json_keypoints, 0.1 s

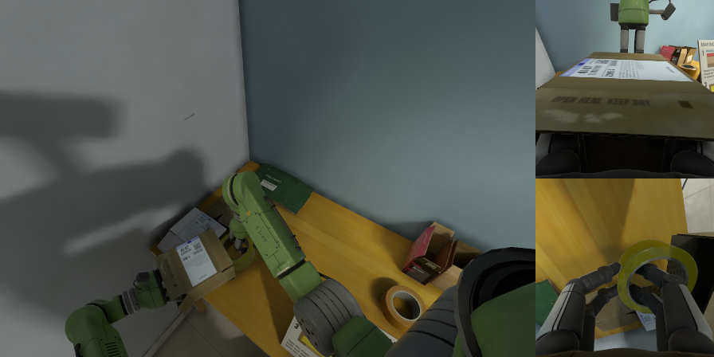R 487 -56 148, 0 0 -100, -31 95 0, 11, tips 19 -12 145, 18 15 146, -18 13 146, -18 -13 145. L 442 113 146, 34 -93 -16, -94 -35 0, 106, tips 18 62 149, 18 -59 152, -18 -60 152, -18 62 151. Base. Camera 110 -19 832, 66 -17 -73, -25 -97 0
{"right": {"points": [486.2, -55.3, 268.3, 491.4, -70.3, 148.4, 481.9, -41.1, 148.2], "thumb": [18.9, -11.6, 145.4], "index": [18.4, 15.0, 145.8], "middle": [-18.4, 13.0, 145.7], "ring": [-18.4, -12.8, 145.5]}, "left": {"points": [401.3, 224.0, 165.6, 383.4, 91.2, 146.1, 501.2, 134.6, 146.5], "thumb": [18.5, 62.1, 149.1], "index": [18.4, -59.5, 151.9], "middle": [-18.4, -60.0, 151.9], "ring": [-18.4, 61.9, 151.2]}, "base": [0.0, 0.0, 0.000]}

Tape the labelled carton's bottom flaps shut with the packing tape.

{"right": {"points": [481.6, -57.4, 290.6, 485.0, -66.4, 170.6, 479.3, -47.2, 170.6], "thumb": [18.1, 18.2, 127.4], "index": [18.4, -27.6, 116.9], "middle": [-18.4, -29.0, 116.6], "ring": [-18.4, 27.9, 117.7]}, "left": {"points": [401.4, 223.8, 165.8, 373.9, 87.4, 146.3, 511.0, 137.9, 146.8], "thumb": [19.5, 92.2, 135.4], "index": [18.4, -111.5, 120.0], "middle": [-18.4, -110.8, 120.5], "ring": [-18.4, 111.0, 120.3]}, "base": [-0.1, -0.1, 0.000]}
